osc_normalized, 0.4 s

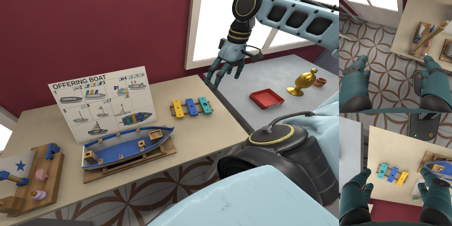R 337 -454 323, 0 1 -100, 4 100 1, 102, tips 19 -59 132, 19 59 132, -19 59 132, -19 -59 132. L 400 450 355, 44 13 -89, 3 -99 -13, 112, tips 19 66 131, 19 -66 131, -19 -66 131, -19 66 131. Base. Camera 113 -44 618, 52 -38 -76, -59 -81 0

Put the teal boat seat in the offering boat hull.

[0.279, -0.279, -0.506, -0.001, -0.004, -0.245, -0.25, 0.000, 0.079, 0.001, 0.000, -0.072, 0.002, 0.000, -0.072, 0.002, 0.000, 0.072, 0.002, 0.003, -0.004, 0.000, 0.000, 0.000, 0.000, -1.00, 0.000, 0.000, 0.000, 0.000, 0.000, 0.000, 0.000, 0.000, 0.000, 0.000, 0.000, 0.000, 0.000, 0.000, 0.000]
